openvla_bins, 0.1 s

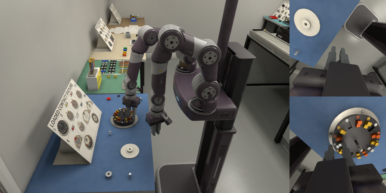R -80 106 1288, 1 83 56, -93 -20 32, 26. L 56 184 1076, -1 83 56, 90 -24 37, 14. Base. Camera 877, 0 -83 -56

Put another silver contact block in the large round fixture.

131 117 138 128 125 126 71 128 128 128 128 128 128 38 128 128 128
